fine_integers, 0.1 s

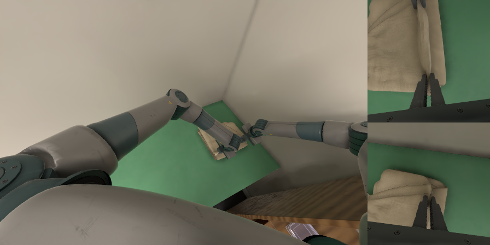R 636 -281 64, 23 4 -97, -73 -65 -20, 8. L 510 -135 63, 22 4 -97, -73 -65 -19, 8. Base. Head 14 54. Camera 128 15 870, 56 15 -82, 25 -97 0
63592,-28147,6385,-27289,12426,-2911,775,51043,-13467,6314,-27308,12411,-2841,828,0,0,0,2502,9510

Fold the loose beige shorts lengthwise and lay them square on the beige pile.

62661,-28917,6098,-27353,12363,-2945,514,50022,-14212,6065,-27325,12412,-2794,837,-6,1,-5,2507,9507
